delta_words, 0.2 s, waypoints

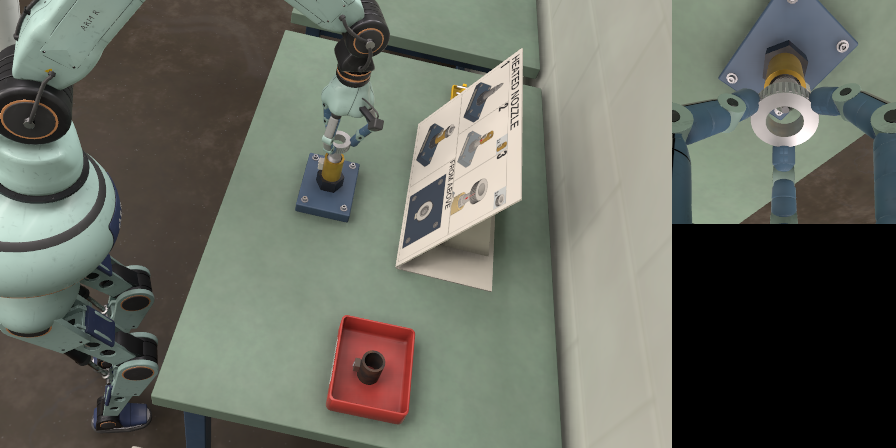R 138 867 900, 0 100 0, -100 0 -1, 40, tips 0 -27 146, 25 14 146, -24 14 146. Base. Camera 1018, 12 78 62, 99 -15 0

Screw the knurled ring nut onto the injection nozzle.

R down 13 close 14t500514494i480491491m521488490 B500500500
